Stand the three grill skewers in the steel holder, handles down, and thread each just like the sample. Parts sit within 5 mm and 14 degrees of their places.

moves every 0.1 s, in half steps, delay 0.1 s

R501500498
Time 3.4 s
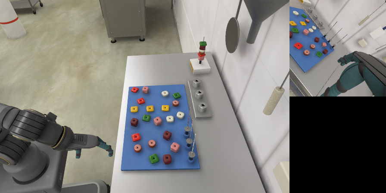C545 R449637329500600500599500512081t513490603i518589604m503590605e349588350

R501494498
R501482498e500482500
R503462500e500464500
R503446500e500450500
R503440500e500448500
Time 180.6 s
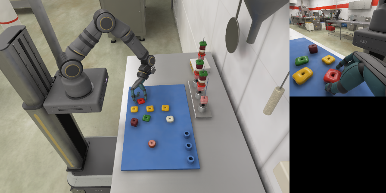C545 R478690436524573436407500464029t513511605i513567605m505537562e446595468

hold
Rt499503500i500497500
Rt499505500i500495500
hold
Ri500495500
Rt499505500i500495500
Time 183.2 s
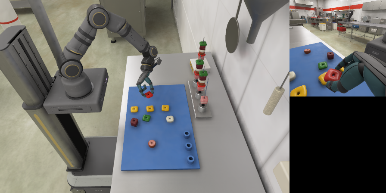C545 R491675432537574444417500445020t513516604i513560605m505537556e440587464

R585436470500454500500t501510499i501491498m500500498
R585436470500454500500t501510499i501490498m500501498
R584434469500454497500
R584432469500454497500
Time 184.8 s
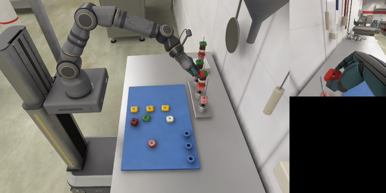C545 R544634416568574499499500400019t514517605i512560605m505538553e436580447

Rm500500503
R504502498m500499503
R523504498t501505499
R542508496
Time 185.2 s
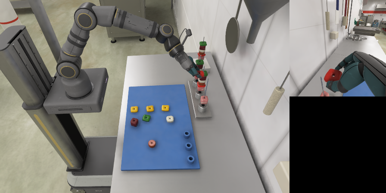C545 R544633416568574499499500400021t513516604i513560605m505537555e436580447

R555512494
R553516493t501506499m500500501
R535518496t500507499i501494499
R517520499t500508499i501493499m500501500
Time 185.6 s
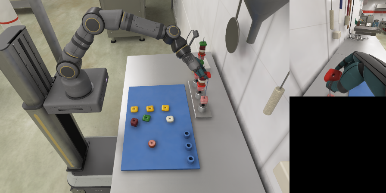C545 R553635416567574499499500400020t514516604i513560605m505537556e443585446

R504524498t500507499i501494499m500501499
R501532498t500505500i500495500m500500499
R500554497i500495499
R500576500m500499501
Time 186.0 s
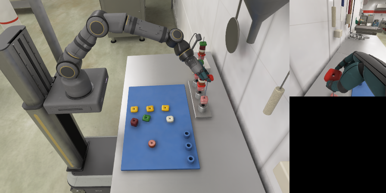C545 R555640415568574499499500400020t513516604i513560605m505537556e445588446

R500592500e523526519
R500596500
R498596499
R498592499
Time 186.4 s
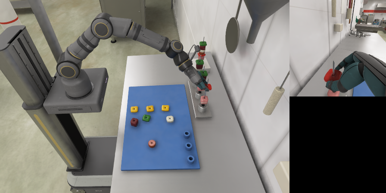C545 R555654415568574499499500400020t513516605i512560605m505536556e449592449

R498572499
R498546499
hold
R500506500
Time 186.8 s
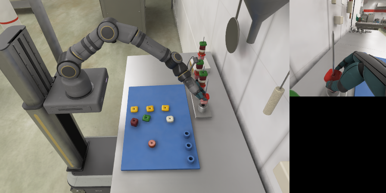C545 R555668415568574499499500400020t513516605i512560605m505536556e453597451

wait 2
Rt500504500i501497500
R501502498t500501500i500499500
Rt500499500i500501500
Ri500501500
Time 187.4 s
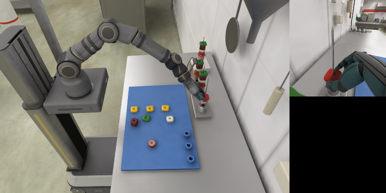C545 R555668415568574499499500400021t514515605i513561605m505536556e453598451

R498502499t500498500i500502500
Rt500497500i500502500
Rt500495500i500506500m500500501
R493498499t499497500m500500503
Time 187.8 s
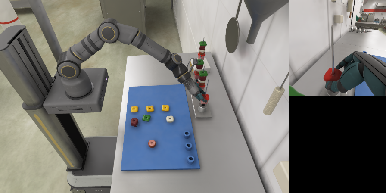C545 R555669415568574499499500400024t514513605i512563605m505536556e453598451

R470494498500502500500m500500504
R441492495500504500500m500500504
R415496480500514500500m500500503
R398506466500526500500e462462523
